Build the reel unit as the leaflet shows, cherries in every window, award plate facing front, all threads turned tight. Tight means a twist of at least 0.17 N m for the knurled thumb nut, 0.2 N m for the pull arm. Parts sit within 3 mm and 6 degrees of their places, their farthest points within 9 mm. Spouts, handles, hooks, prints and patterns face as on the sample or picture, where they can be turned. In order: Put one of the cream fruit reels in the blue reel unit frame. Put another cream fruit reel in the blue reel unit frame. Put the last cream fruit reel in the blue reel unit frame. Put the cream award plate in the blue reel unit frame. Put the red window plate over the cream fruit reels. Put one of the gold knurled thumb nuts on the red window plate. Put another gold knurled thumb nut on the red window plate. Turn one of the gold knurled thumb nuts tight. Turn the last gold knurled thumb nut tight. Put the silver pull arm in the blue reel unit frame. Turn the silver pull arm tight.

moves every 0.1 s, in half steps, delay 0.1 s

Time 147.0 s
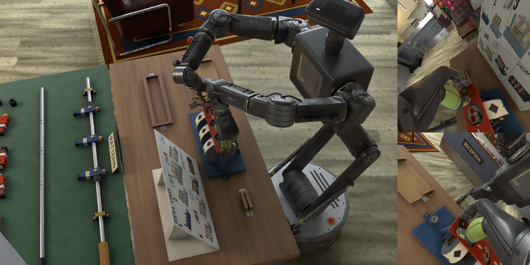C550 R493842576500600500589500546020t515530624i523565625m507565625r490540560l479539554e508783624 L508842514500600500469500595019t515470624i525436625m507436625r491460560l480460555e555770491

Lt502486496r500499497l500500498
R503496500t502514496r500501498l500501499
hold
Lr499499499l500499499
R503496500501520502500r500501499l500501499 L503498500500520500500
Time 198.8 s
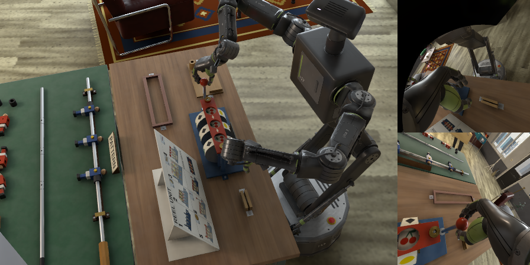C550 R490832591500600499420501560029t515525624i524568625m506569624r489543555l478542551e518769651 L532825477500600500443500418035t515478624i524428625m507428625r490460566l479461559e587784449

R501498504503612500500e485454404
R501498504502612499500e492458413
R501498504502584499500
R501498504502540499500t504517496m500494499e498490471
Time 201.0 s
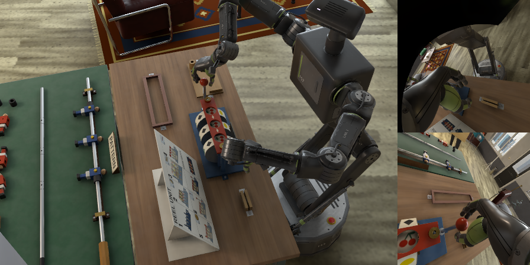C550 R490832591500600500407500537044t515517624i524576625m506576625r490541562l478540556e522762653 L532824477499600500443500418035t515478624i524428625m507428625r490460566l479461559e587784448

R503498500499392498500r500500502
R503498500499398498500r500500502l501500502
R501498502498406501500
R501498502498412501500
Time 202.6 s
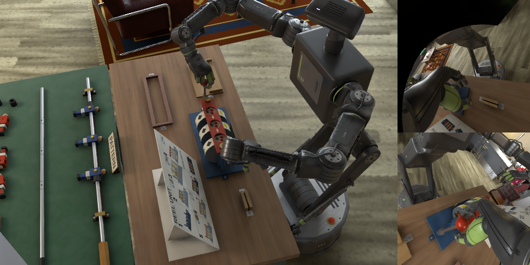C550 R490832591500600499575500434044t515517624i524576625m506576625r490540566l478539560e521781662 L531825478500600500443500418035t515478624i524428625m507428625r490460566l479461559e587784448

R503496500501390502500
R503498500501392502500e470492417
R501498502501396502500t500505500i500496500m500495500e481474424
R501496502501430502500t500512500i500488500m500488500
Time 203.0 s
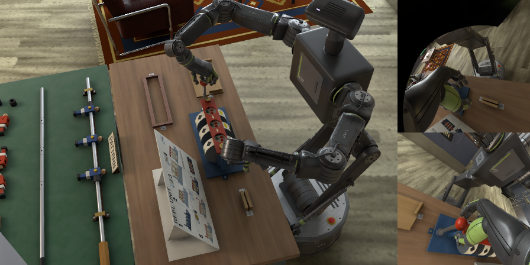C550 R490832591500600499599500517042t515518624i524575625m506575625r490540566l478539560e512778640 L531824477500600500443500418035t515478624i524428625m507428625r490460566l479461559e587784448

R502498503501470502500t500512500m500488500
Rt501505499i500498499m500498499l501501499
Rt501510497i499498498m500499498r500500497l501501498
R500500503500500500500t502517495i499495498m500497497l501500497
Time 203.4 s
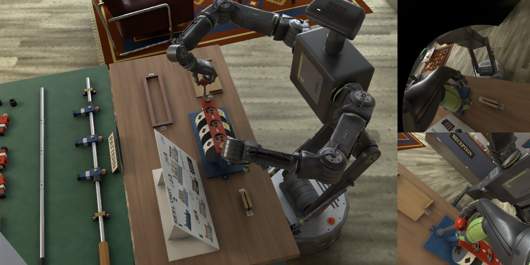C550 R490832591500600500595500530031t515524624i524570625m506569625r490540565l479539559e511777638 L532824477499600500443500418035t515478624i524428625m507428625r490460566l479461559e587784448

Ri499493499m500495498r500500497l501500497
Rt502516496i499491499m500493498r500500497
Rr500500497l501500498
R502498503500504500500i499491498r500500497l500500498
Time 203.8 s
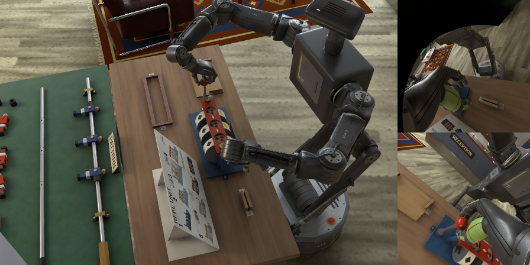C550 R490832591500600500595500530029t515525624i524569625m506569625r490540562l479539556e511777638 L532825477500600500443500418035t515478624i524428625m507428625r490460566l479461559e587784448

R502498503501540502500r500500497l500500498e505500516
R502498503501584502500
R502498503498606501500r500501497l500501498e521500564
R502498503498610501500
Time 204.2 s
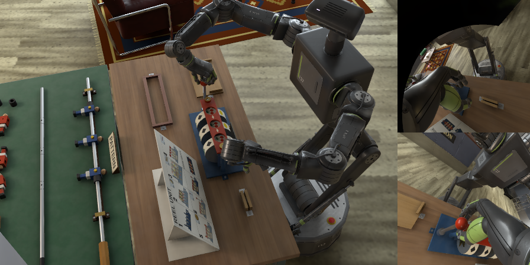C550 R490832591500600501600500491029t514525624i524569625m506569625r490540559l479539554e513778643 L531825477500600500443500418035t515478624i524428625m507428625r490460566l479461559e587784448

R504500502500612500500
R504500502499612498500r500501499l500501499e545506586
R504500502498612501500
R506500501498610501500
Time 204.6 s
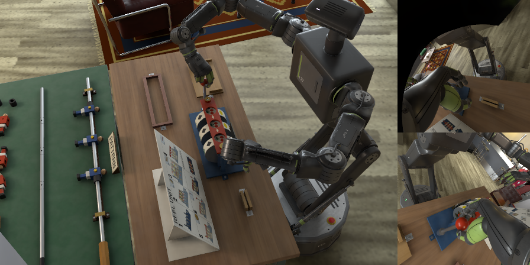C550 R490832591500600501554501416029t513525624i524569625m506569625r490541557l478541552e524778665 L531824478500600500443500418035t515478624i524428625m507428625r490460566l479461559e587784448

R506500501500606500500t504516496r500501499l500501499e556502568
R504500499500600500500
R504500499500592500500
R504500499498584501500e532492526
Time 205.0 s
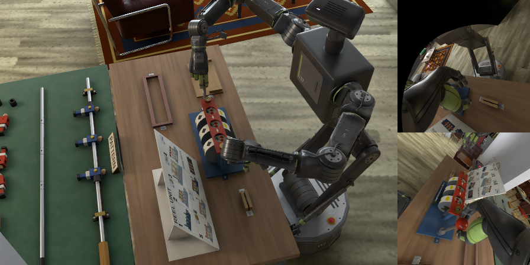C550 R490832591500600500483501401029t514525624i524569625m506569625r490542556l478542551e534779677 L532824478500600500443500418035t515478624i524428625m507428625r490460566l479461559e587784448

R504500499500580503500
R504500499501578502500e509502508
R502500499500576500500e494514499
R502500499500578500500e483516490
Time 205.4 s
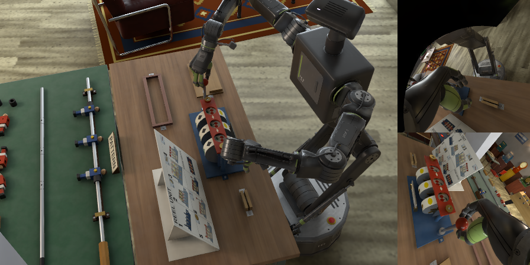C550 R490832591500600500433500426029t514525624i524569625m506569625r490542556l478542551e537779679 L532824478500600500443500418035t515478624i524428625m507428625r490460566l479461559e587784448

R502500499501584502500e469512476
R502500499501594502500
R502500499501602502500
R502500499501608502500
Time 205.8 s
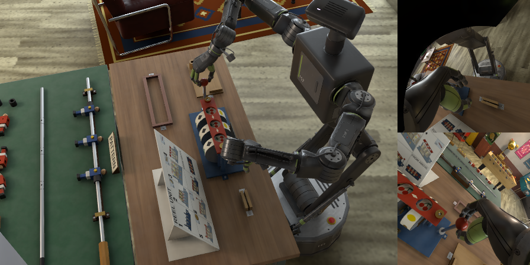C550 R490832591501600499403501474029t515525624i524569625m506568624r490542556l478542551e532779675 L532825478500600500443500418035t515478624i524428625m507428625r490460566l479461559e587784449

R500500500501612502500e438458399
R500500500503612500500
R500500500503612500500e456462393
R500500500503612500500e474446392
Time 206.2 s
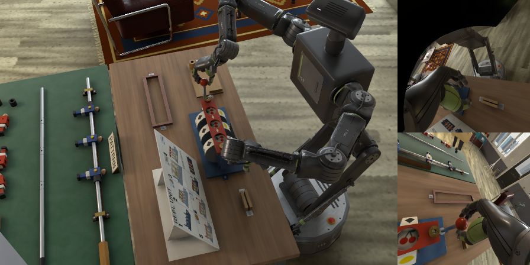C550 R490832591501600499421501561029t514525624i524569625m506568624r490542556l478542551e518770651 L532825477500600500443500418035t515478624i524428625m507428625r490460566l479461559e587784449

R500498503503610500500e487444400
R500498503501610502500t505517496m500495499r499501500e492460416
R500498503501584502500e495478441
R500498503501540502500
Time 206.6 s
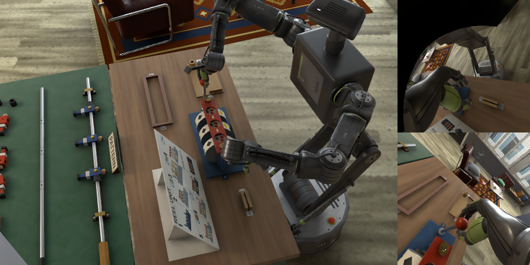C550 R490832591500600500482500598029t514525624i524569625m506569625r490543556l478542551e516761634 L532825477500600500443500418035t515478624i524428625m507428625r490460566l479461559e587784448

hold
hold
Rt504516496
Rt502508498i499497499m500498499
